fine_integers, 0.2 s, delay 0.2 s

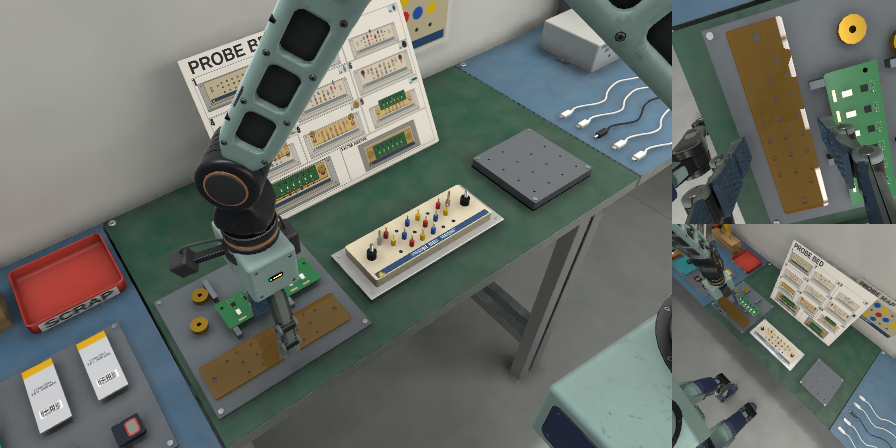R 411 297 57, 0 0 -100, 100 5 0, 70. Base. Camera -8 411 690, 61 -32 -72, -51 -86 -5
41059,29673,5745,21604,22803,-33,6983,0,0,0

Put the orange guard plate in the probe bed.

41030,29678,2924,21695,22718,-56,6982,-9,1,0
